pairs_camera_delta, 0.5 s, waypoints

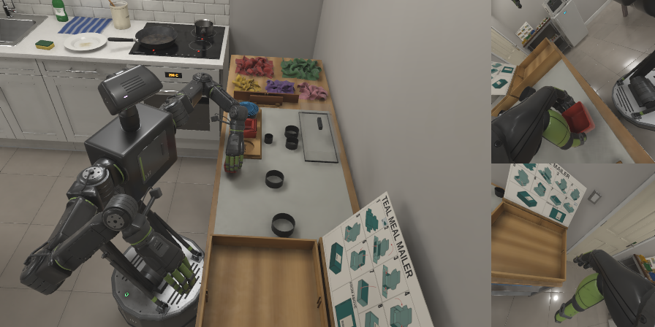R -187 275 906, -5 72 69, 90 33 -28, 96, tips 15 -12 123, 21 106 124, 4 106 125, -13 107 122, -28 104 102. L -64 -2 1567, -4 73 69, 12 -68 72, 54, tips 16 -11 125, 21 -80 125, 4 -81 125, -12 -81 122, -28 -77 109. Base. Camera 1140, 5 -72 -69

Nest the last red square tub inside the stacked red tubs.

R: position x=-1 y=+0 z=+0 rotation rx=+0.1 ry=+0.0 rz=+0.0 | L: position x=+11 y=-56 z=+16 rotation rx=+0.6 ry=-12.2 rz=-11.6 grip=-15 thumb thumb_x=+0 thumb_y=-14 thumb_z=-1 index index_x=+0 index_y=+8 index_z=-1 middle middle_x=+0 middle_y=+4 middle_z=-1 ring ring_x=+0 ring_y=+2 ring_z=+0 little little_x=+0 little_y=-1 little_z=+0 | base forward=+0 left=-1 turn_left=+0.0
